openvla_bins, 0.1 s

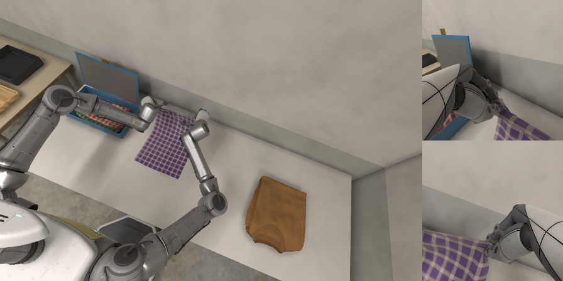R -85 -127 1174, -32 9 94, 43 -87 23, 0, tips 17 42 135, 26 53 135, 7 55 137, -11 51 132. L -324 -202 1193, 14 14 98, 60 77 -20, 0, tips 18 -46 133, 25 -58 135, 7 -53 136, -11 -51 131. Base. Camera 1982, 14 -47 -87

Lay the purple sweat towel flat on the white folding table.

130 125 138 130 129 128 1 128 128 128 128 128 128 128 128 128 128 128 128 130 125 138 130 128 130 0 128 128 128 128 128 128 128 128 128 128 128 128 128 128 128
